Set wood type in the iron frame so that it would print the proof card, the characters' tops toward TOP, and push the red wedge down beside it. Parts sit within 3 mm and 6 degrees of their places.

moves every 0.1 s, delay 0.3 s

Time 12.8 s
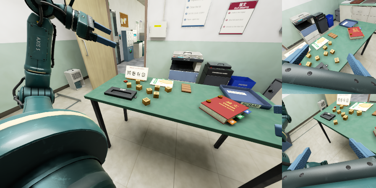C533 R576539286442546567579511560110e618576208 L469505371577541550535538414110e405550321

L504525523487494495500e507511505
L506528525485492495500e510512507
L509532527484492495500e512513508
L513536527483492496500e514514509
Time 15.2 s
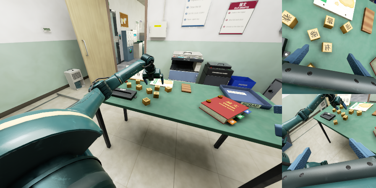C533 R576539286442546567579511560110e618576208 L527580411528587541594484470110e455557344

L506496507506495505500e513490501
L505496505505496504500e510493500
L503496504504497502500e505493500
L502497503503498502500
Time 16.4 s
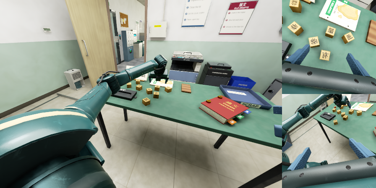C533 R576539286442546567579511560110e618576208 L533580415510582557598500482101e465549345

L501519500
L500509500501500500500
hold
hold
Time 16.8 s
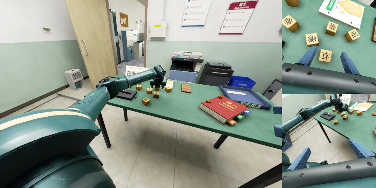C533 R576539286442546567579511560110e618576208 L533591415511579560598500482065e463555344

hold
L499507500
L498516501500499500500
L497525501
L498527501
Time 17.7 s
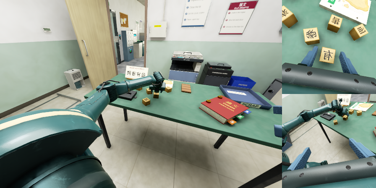C533 R576539286442546567579511560110e618576208 L532601416510579561599500484062e462559344

L500500500
L500500500500500500460
L500500500500500500460
L500500500500500500460
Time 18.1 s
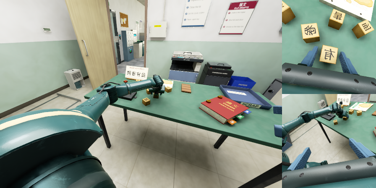C533 R576539286442546567579511560110e618576208 L532606415510579561599500484062e462561343

L500500500500500500460
L500500500500500500490
L500500500500500500490
L500500500500500500490
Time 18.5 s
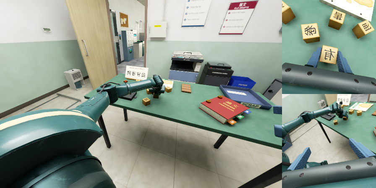C533 R576539286442546567579511560110e618576208 L532606416510579561599500484043e462561343

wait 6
L500491500
L499481500
L494467501
L485460502
L471466504500502500500
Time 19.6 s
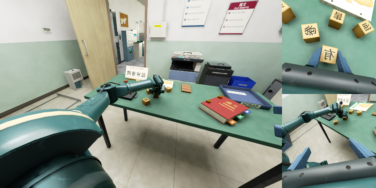C533 R576539286442546567579511560110e618576208 L532605415510579561599500484042e462561343

L458480506500503500500
L450491507500503500500
L448496507500503500500
L448498508500504500500
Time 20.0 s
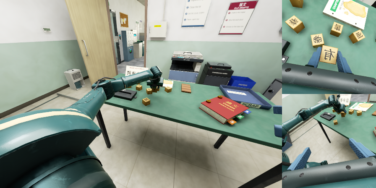C533 R576539286442546567579511560110e618576208 L526590416511579561598500483042e456555344

L448499508500504500500
L449499508500504500500
L449499507499503500500
L449498507500503500500
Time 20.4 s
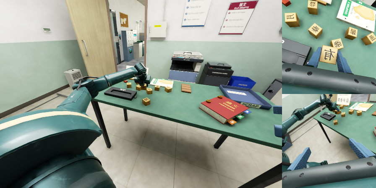C533 R576539286442546567579511560110e618576208 L504588419514578561597500478042e437554341

L448498507500503500500
L448498508500503500500
L448498508500503500500
L450500508500504500500
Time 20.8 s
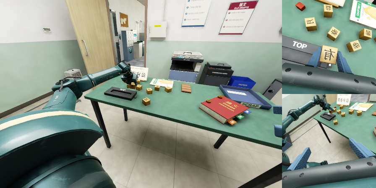C533 R576539286442546567579511560110e618576208 L482587422517578560596500472042e423551334

L454503507500503500500
L470509504
L486514502
L496511501
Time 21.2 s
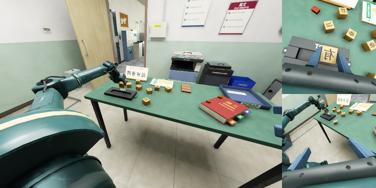C533 R576539286442546567579511560110e618576208 L460586425520579559595500467042e413548328

L499505500500501500500
hold
hold
L500506500
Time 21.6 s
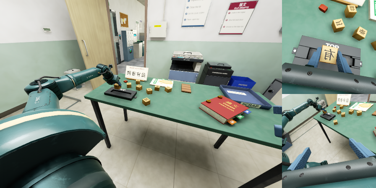C533 R576539286442546567579511560110e618576208 L452591427521578558594500466042e410548326

L499513500500499501500
L498519500
L498520499
L498519499501500500500
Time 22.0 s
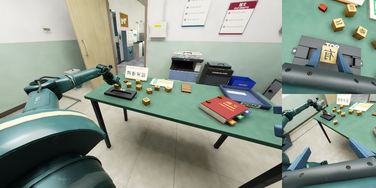C533 R576539286442546567579511560110e618576208 L452592427522578558594500465042e410548326

L499516500
L500512500
L500509499
L500504499
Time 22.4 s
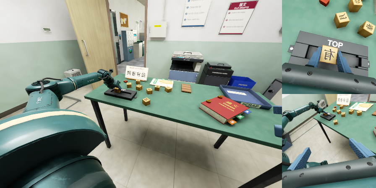C533 R576539286442546567579511560110e618576208 L451600426520578559594501466042e410549325

hold
hold
L499502499499500500515
L499501499
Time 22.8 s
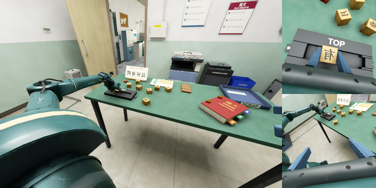C533 R576539286442546567579511560110e618576208 L451603427521578559594501466042e410549326

hold
hold
hold
hold
hold
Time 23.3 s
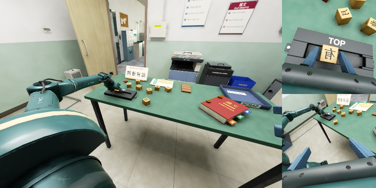C533 R576539286442546567579511560110e618576208 L451603426521578559594501466057e410549326

hold
L501490500
L502479499500499500500
L511469494500495500500
L523468488500490500505
L535479481499484500500
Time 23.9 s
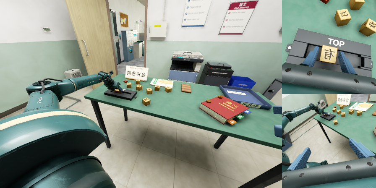C533 R576539286442546567579511560110e618576208 L451601426521578559594501466057e410549325

L543494476499480500500
L546502473499479500500e520507516
L546502473500478500500e528507520
L546501473500478500500
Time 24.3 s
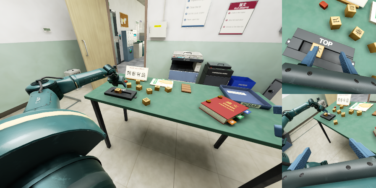C533 R576539286442546567579511560110e618576208 L462590420510579561599500483062e411548326

L546503473499478500500
L546503473499479500500
L546503473499479500500
L545503472500478499500
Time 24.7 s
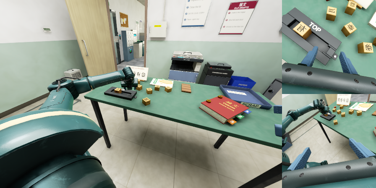C533 R576539286442546567579511560110e618576208 L482591409491579561599500514062e421551334

L543503473500479499500
L535502478499484500500e545498508
L524502485499489500500e532492505
L511501493500494500500
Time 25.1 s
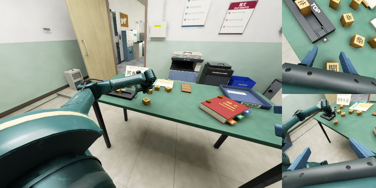C533 R576539286442546567579511560110e618576208 L501592397473579555590499544062e443556342

L503501498
hold
hold
L499507500e498499500
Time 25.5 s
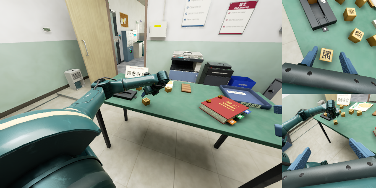C533 R576539286442546567579511560110e618576208 L510593392466579550582500557062e457555344

L499515500500499500500e498498500
L498523501e500502500
L499526501e499507499
L499523500
L500515500
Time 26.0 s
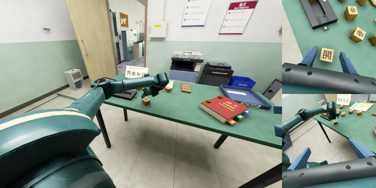C533 R576539286442546567579511560110e618576208 L510596392466579550582500557062e457555344

L500507500
hold
hold
L500500500499500500460
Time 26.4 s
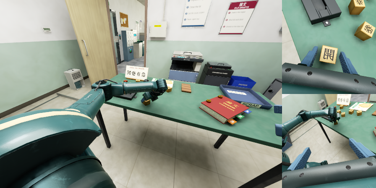C533 R576539286442546567579511560110e618576208 L510604392465579550582500557062e457557344

L500500500499500500460
L500500500500500500460
L500500500500500500460
L500500500500500500460
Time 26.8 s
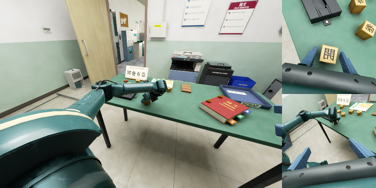C533 R576539286442546567579511560110e618576208 L510605392465579550582500557062e457558344

L500500500500500500490
L500500500500500500490
L500500500500500500490
hold
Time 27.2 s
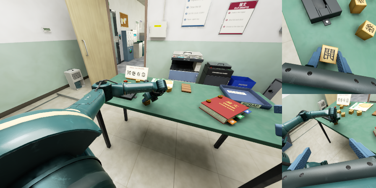C533 R576539286442546567579511560110e618576208 L510605392465580550582500557042e457558344

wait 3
L500491500
L499480500500501500500
L494466504500504500500
L487458509500509500500
L476466518500517500500
L466480525500524500500
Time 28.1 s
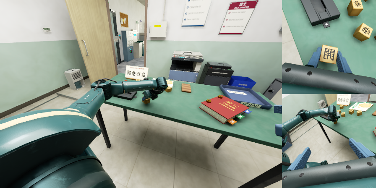C533 R576539286442546567579511560110e618576208 L509600392466580550583500556042e456556344

L460491530500528500500
L459495530500530499500
L459498529500530500500
L460498528500530500500
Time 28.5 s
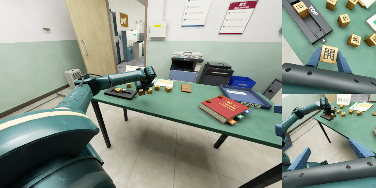C533 R576539286442546567579511560110e618576208 L498587401481580557595500532042e442550342

L461499528500530500500
L464500526501527499500
L475507517501518500500
L488514508501509500500
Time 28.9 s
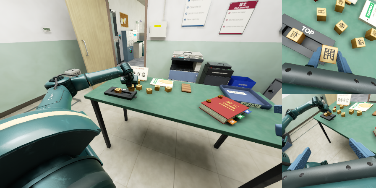C533 R576539286442546567579511560110e618576208 L480586413507580559599500488042e421548333

L497511502
hold
hold
L501507500
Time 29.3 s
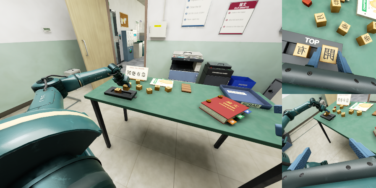C533 R576539286442546567579511560110e618576208 L471590419521579557594499466042e414547329

L501514500
L500519500500500501500
L500519500
L500518500
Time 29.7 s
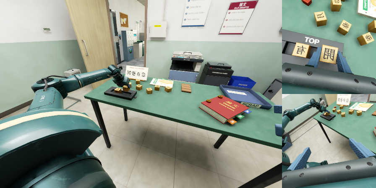C533 R576539286442546567579511560110e618576208 L471592419521579557594500466042e414547328

L500516500
L500512500
L500509500
hold
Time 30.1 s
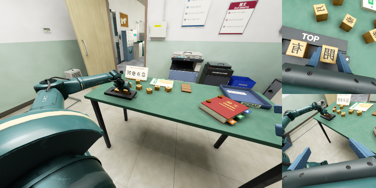C533 R576539286442546567579511560110e618576208 L471600419520579557594500466042e414549329

hold
hold
L500502500500500500515
hold
L500501500
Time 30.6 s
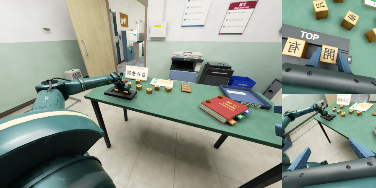C533 R576539286442546567579511560110e618576208 L471603419520579557594501466042e414550329

hold
hold
hold
hold
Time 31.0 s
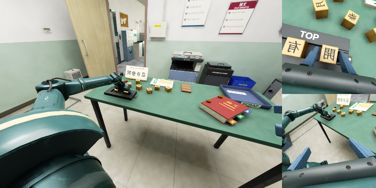C533 R576539286442546567579511560110e618576208 L471603419520580557594501466057e414550329

L500492500
L501482500
L509471502500497500500
L518467505499494500505e514495511
L532476508499489500500
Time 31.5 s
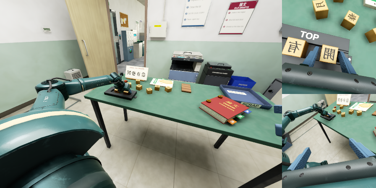C533 R576539286442546567579511560110e618576208 L471602419520580557594501466057e414549329

L542490510500485500500
L547501511500484501500
L547503512500484500500
L547503512500483500500
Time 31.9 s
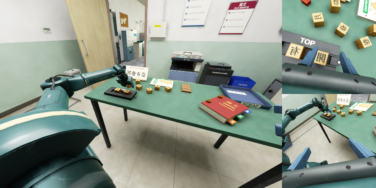C533 R576539286442546567579511560110e618576208 L479590421515580558597500475062e420548333

L547503511500483500500
L547503511500484500500
L544502511500485500500
L535501508500488500500
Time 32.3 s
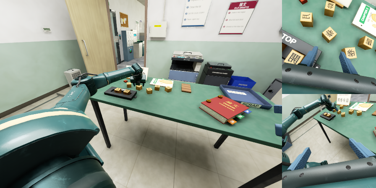C533 R576539286442546567579511560110e618576208 L498591426501580560600500499062e443550342

L523501505500492500500
L510500503
hold
L500500501500500500500
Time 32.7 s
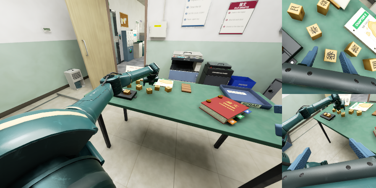C533 R576539286442546567579511560110e618576208 L516592430488581558598500520062e471550344

hold
hold
L499507499
L498516499
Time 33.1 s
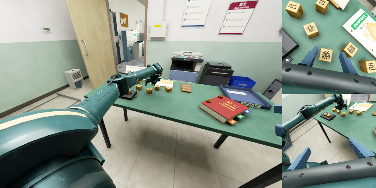C533 R576539286442546567579511560110e618576208 L519592431486581557597500523062e477549343

L497525500500499500500
L498527500
L499523499
L500515500
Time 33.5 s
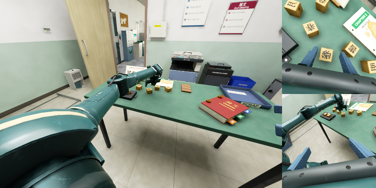C533 R576539286442546567579511560110e618576208 L519595430486581557597500523062e476551343

L500507500
hold
hold
L500500500500500500460
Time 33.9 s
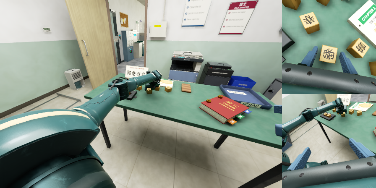C533 R576539286442546567579511560110e618576208 L518605430486581557597500524062e477555343

L500500500500500500460
L500501500500500500460
hold
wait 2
L500500500500500500460
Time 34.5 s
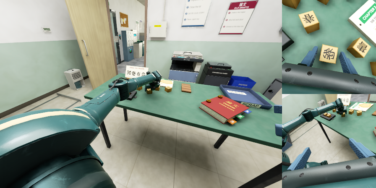C533 R576539286442546567579511560110e618576208 L518605430486581557597500524062e477555343

L500500500500500500460
L500500500500500500490
L500500500500500500490
L500500500500500500490
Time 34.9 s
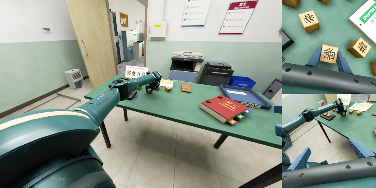C533 R576539286442546567579511560110e618576208 L518606430486581557597500524042e477555343

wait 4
L500492500
L500483500
L498470498500503500500
L496463493500507500500
L490466486500514500500
L485475479499522500500
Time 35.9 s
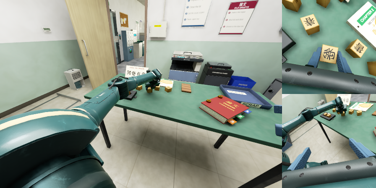C533 R576539286442546567579511560110e618576208 L518601430486581557597500524042e476554343

L483485476499526500500
L484493476500525500500
L488498481500520500500
L492499488499513500500
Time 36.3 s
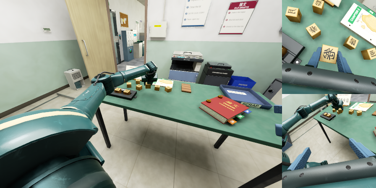C533 R576539286442546567579511560110e618576208 L514588424500581559600500500042e459549345

L497499494499506500500
L499500498500502500500
hold
hold
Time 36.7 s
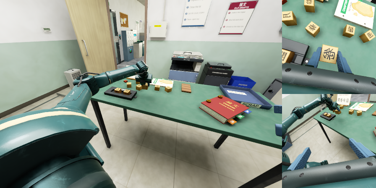C533 R576539286442546567579511560110e618576208 L509586417515581557597500475042e441549342

hold
B502503500
B505507500
B510513500
B514518500
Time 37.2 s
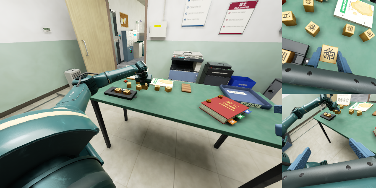C533 R576539286442546567579511560110e618576208 L509586417515581557597500474042e440549342

B517522500
L500501500 B520526500
B523530500
B526533500
